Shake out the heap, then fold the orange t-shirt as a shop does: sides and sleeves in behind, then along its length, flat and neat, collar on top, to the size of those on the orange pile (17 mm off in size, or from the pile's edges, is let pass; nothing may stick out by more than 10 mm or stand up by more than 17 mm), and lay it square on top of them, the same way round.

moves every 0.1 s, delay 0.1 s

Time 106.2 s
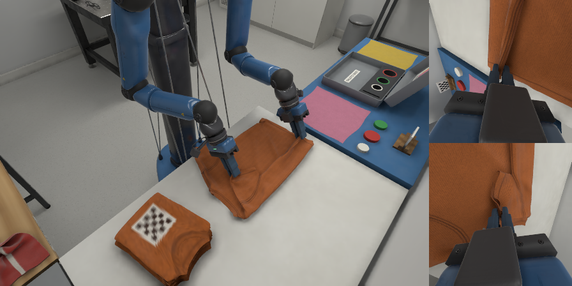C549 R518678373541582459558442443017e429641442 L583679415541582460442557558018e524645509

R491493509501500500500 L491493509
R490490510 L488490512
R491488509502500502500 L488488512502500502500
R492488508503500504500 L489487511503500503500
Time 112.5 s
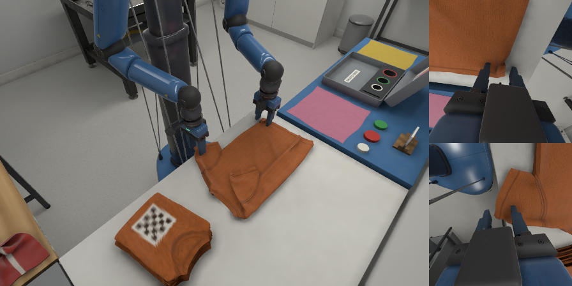C549 R485684405506600494571491430044e415606449 L551684443500600500429500570044e521615517

hold
R501499499500500500497 L501500499500500500497
R502500498 L502500498
R502500498500500500497 L502500499500500500497
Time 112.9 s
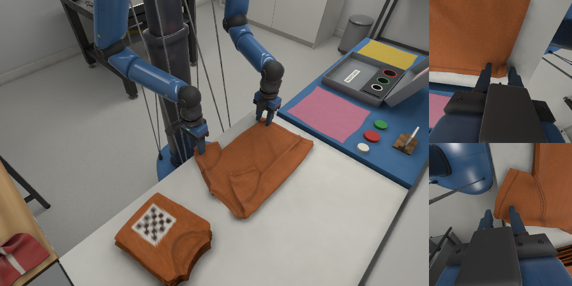C549 R485684405506600494571491430038e415606449 L551684442500600500429500570039e522615516

L501500499
R501499499500500500497 L501500499500500500497
R501499499 L501499499
R502500499500500500497 L501499499500500500497
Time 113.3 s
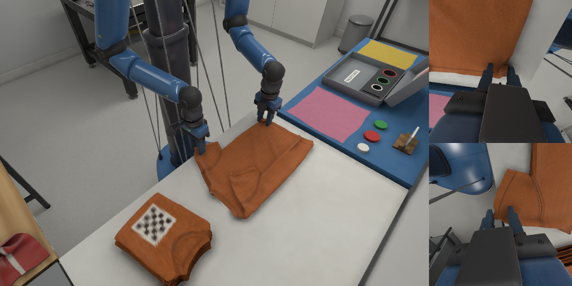C549 R486684404506600494571491430032e416606448 L551684442500600500429500570033e522615516

R502500499 L501500498
R501500498500500500497 L501500498500500500497
R501500498 L502500498
R501499499500500500497 L502500499500500500497
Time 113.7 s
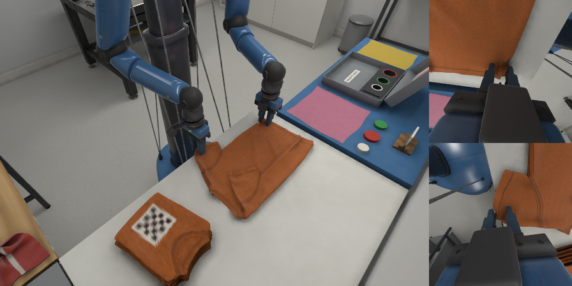C549 R486684403506600494571491430026e417607448 L552684441500600500429500570027e522615515

R501499499 L501500499
R501500499500500500497 L501500499500500500497
R502500499 L501500499
R502500499500500500497 L501500499500500500497
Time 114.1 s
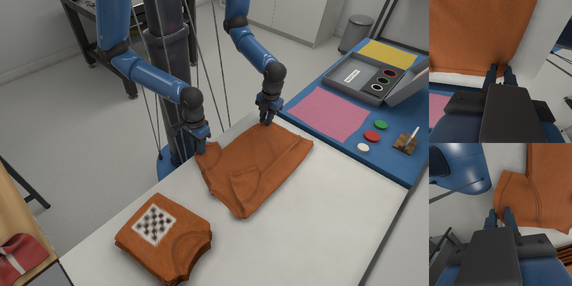C549 R487684403506600494571491430020e417607448 L553684441500600500429500570021e522615514

R501500498 L501500498
R501499498500500500497 L501500498500500500497
R501499499 L501500499
R501500499500500500497 L502500499500500500497
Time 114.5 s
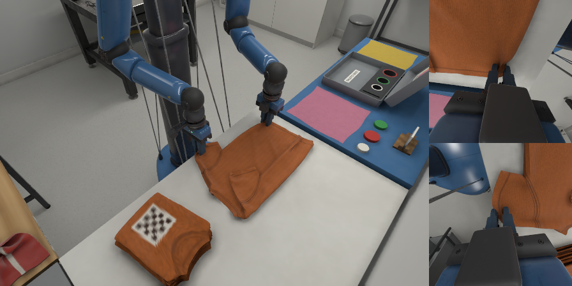C549 R488684402506600494571491430014e418607448 L553684440500600500429500570015e522615513

hold
R500500500500500500497 L500500500500500500497
hold
R500500500500500500497 L500500501500500500497
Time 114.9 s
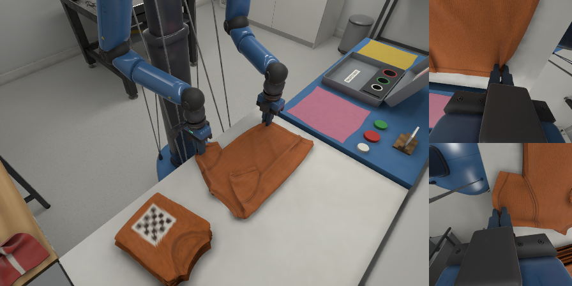C549 R488684402506600494571491430007e419607448 L553684440500600500429500570008e523615513

hold
L500500500
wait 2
R500500500500500500490 L500500500500500500490
R500499500
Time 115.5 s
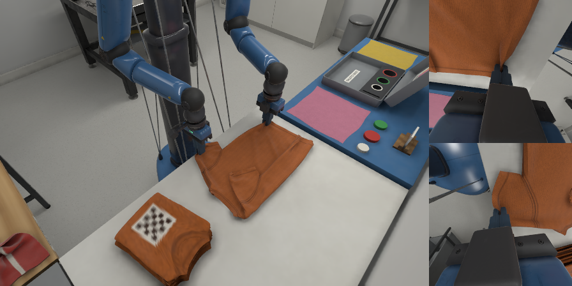C549 R488684402506600494571491430004e419607448 L553684440500600500429500570004e523615513

R500495500 L500497500501500500500
R501489499 L500494500
R503483497499500499500 L501492499501500501500
R505480495 L502490498502500502500
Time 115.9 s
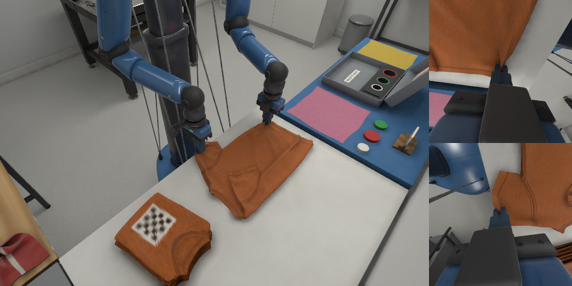C549 R488681402506600494571491430004e418607448 L553683440500600500429500570004e523615513

R507479493 L503489497502500502500
R509479492 L503490497502500502500
R509480491 L503492497502500502500
R510481490 L504492496502500502500
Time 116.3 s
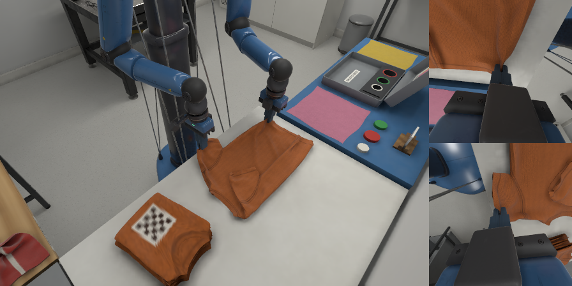C549 R491672399507599493571490430004e420608447 L554678439497600503429496570004e524616510

R511482489 L505492495503500503500
R511483488 L505493495503500503500
R512485487 L506494495502500502500
R513486487 L506494495502500502500
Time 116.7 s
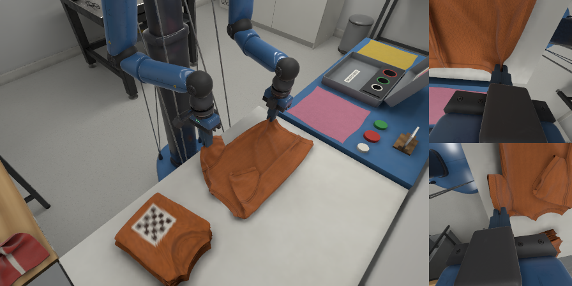C549 R495664394507600493571490430004e426611444 L557675437493600507429490570004e526616505

R514488486 L506495494503500502500
R515491485 L506496494503500503500
R515496484 L507498494503500503500
R515499484502500502500 L507500494503500503500
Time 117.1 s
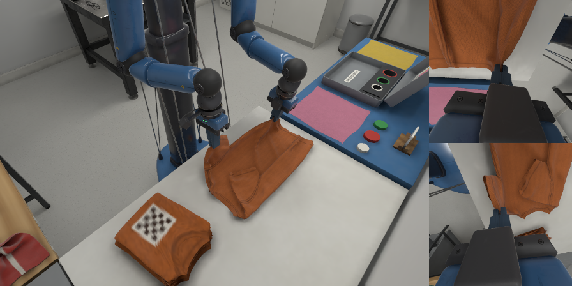C549 R502659388507600493571490430004e434614439 L559673434490599510429486569004e529616499

R516500484503500503500 L506499494503500503500
R516500484503501503500 L506499495503500503500
R515500484502501503500 L506500495504500503500
R515499484502500503500 L506500494503500504500
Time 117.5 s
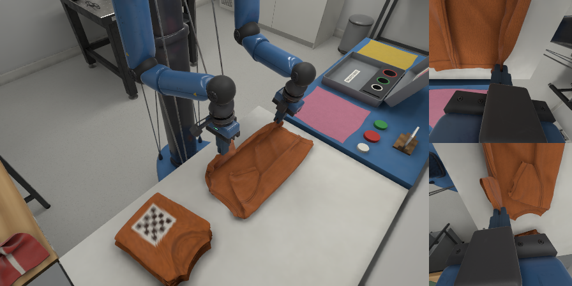C549 R509659381504600497571495430004e445616431 L562673432485598515430479569004e532615493

R515500485503500503500 L505500495503500504500
R515501485503500503500 L505500495504500503500
R514503485504500504500 L506500495504500503500
R514505485506500505500 L505501496504500504500
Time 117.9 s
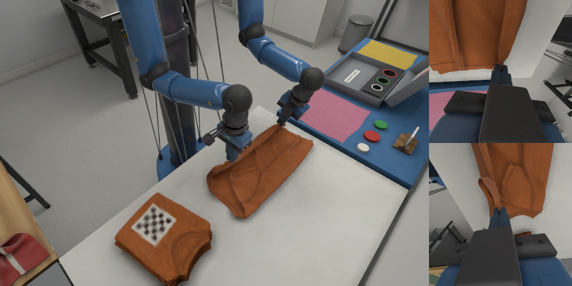C549 R515659374499600501571501429004e455616423 L565673429480596520432472567004e536614487

R513508486506500506500 L505503496504500504500
R512510486505500506500 L505504495504500504500
R512512487505500505500 L504504496504499504500
R511514489506500505500 L503505497504500504500
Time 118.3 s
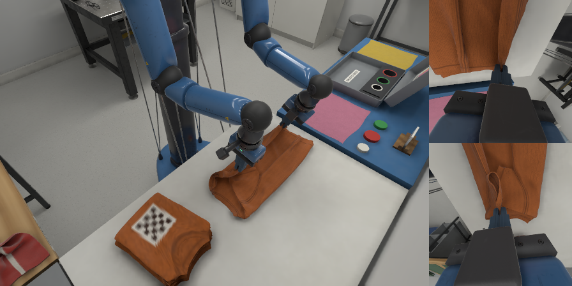C549 R521662368491599509570512430004e467614413 L567674428475593525433464566004e541612480

R510514490506500506500 L503505497504500504500
R509513490507500507500 L503505497504500504500
R508513491507500508500 L503505498504500504500
R507512492507500507500 L503504498504500504500
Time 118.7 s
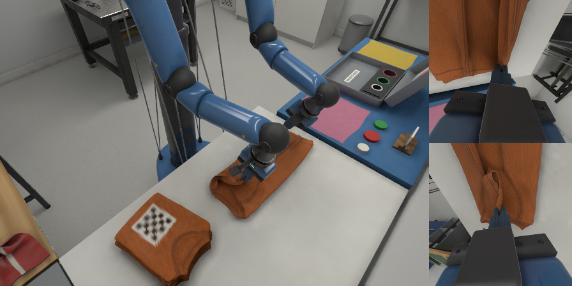C549 R525668363482597518569525432004e477609404 L568676426469590531436456563004e545609474

R505511493507500507500 L503504498504500504500
R504511495507500507500 L502504499503500504500
R502508497505500506500 L501503500502500503500
R500504499503500504500 L500502500502500501500
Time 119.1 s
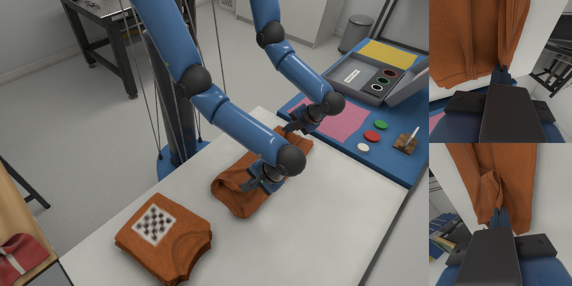C549 R529675360470590530564543436004e488601393 L570679425463585537439448560004e550605468

R500502500
R500500500501500500500
hold
L500500501500500501500
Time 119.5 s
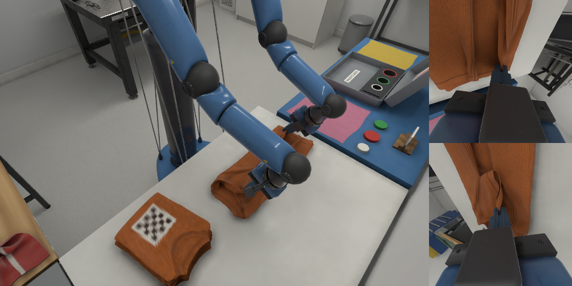C549 R529676359467588533563547438004e492597390 L570679425462584538440446559004e551604466

hold
hold
R501500501
R502500502
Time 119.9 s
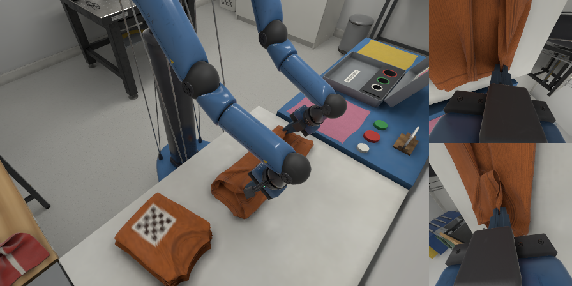C549 R529676359467588533563547438004e492597390 L570679425461584538440446559004e551604466

R503500503 L500499501
R504501504
R505501504 L500500502
R505500504
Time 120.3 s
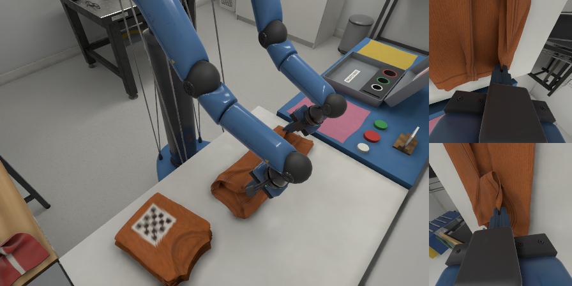C549 R530676360467588533563547438004e493597390 L570679425461584538440446559004e551604466

R503500503
R501501502 L499499501
hold
hold
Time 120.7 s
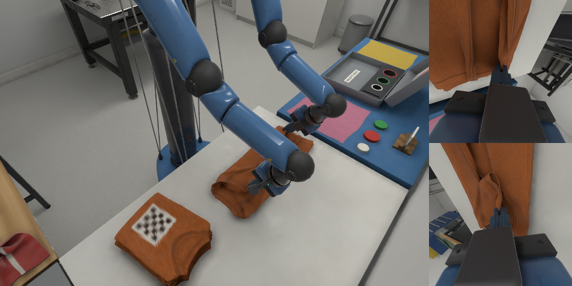C549 R532677361467588533563547438004e494597390 L570679426461584538440446559004e551605467

R500499500
hold
L501500500
L501500501
L502500502
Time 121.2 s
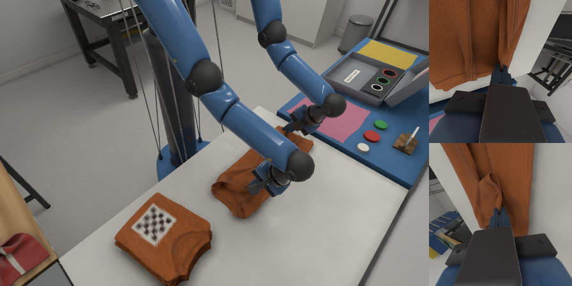C549 R532677361467588533563547438004e494597390 L570679426461584538440446559004e551605467

L503500503
L504499503
L503499503
hold
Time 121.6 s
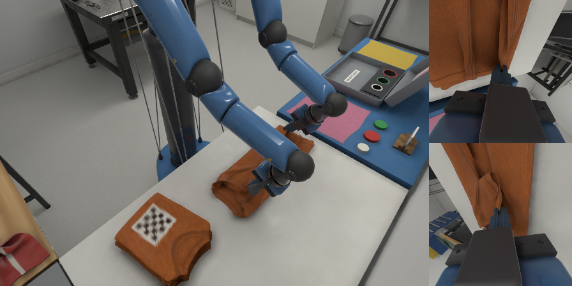C549 R532677361467588533563547438004e494596390 L571679427461584538440446559004e551605467

L501500501
hold
hold
hold
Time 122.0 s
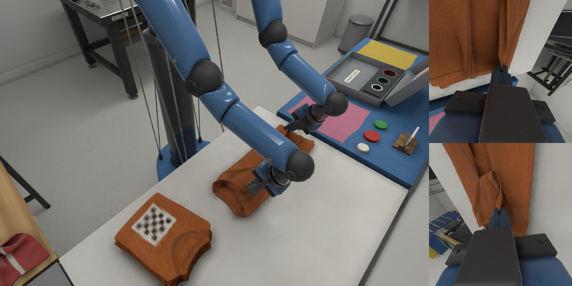C549 R532677361467588533563547438004e494596390 L572679427461584538440446559004e551605468

hold
R500498500500500500526 L500498500500500500526
R500497500 L500497499
R500498500
R501499499 L501498499
R505498496499500500500 L504498497500500499500
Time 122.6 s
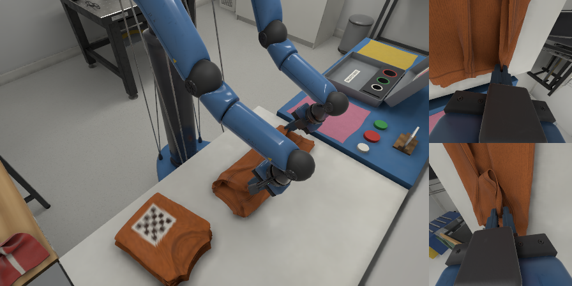C549 R532676361467588533563547438021e494597391 L572679427461584538440446559010e551605468

R508495493498500499500 L508496493499500498500
R509490491497501497500 L510491490497500497500
R508485490495502495500 L510487489495500496500
R504483491493503494500 L508484491493500493500
